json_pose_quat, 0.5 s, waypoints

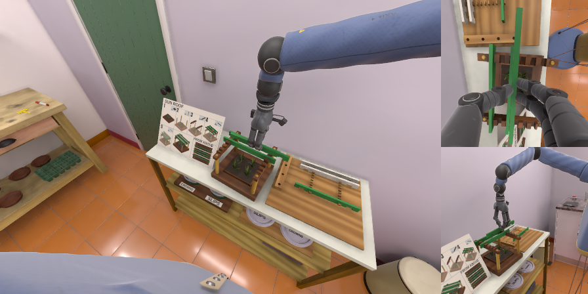R 665 128 256, 3 -1 -100, -99 11 -4, 4, tips 0 -14 175, 15 12 177, -15 12 177. Base. Camera 130 35 747, 63 33 -71, 46 -89 0
{"arm": {"position": [0.665, 0.128, 0.256], "rotation": [0.010, -0.665, 0.746, -0.015], "gripper": 0.004, "thumb": [0.000, -0.014, 0.175], "index": [0.015, 0.012, 0.177], "middle": [-0.015, 0.012, 0.177]}, "base": [0.000, 0.000, 0.000]}

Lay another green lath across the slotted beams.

{"arm": {"position": [0.654, 0.178, 0.240], "rotation": [0.014, -0.661, 0.751, -0.014], "gripper": 0.000, "thumb": [0.000, 0.010, 0.163], "index": [0.015, -0.007, 0.168], "middle": [-0.015, -0.007, 0.168]}}
